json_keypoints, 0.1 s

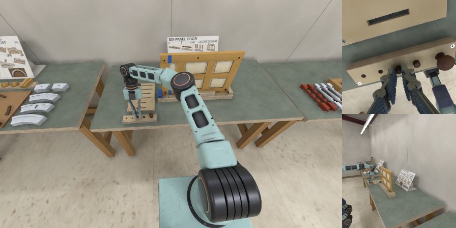R 522 305 52, -35 0 -94, -1 -100 0, 12. Base. Camera -5 130 729, 61 -5 -79, -8 -100 0
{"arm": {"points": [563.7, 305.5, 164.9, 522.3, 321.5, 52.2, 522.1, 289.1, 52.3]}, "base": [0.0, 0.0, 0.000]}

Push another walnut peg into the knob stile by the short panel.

{"arm": {"points": [562.7, 304.5, 183.2, 522.2, 314.3, 70.2, 522.1, 294.3, 70.3]}, "base": [0.1, 0.1, 0.000]}
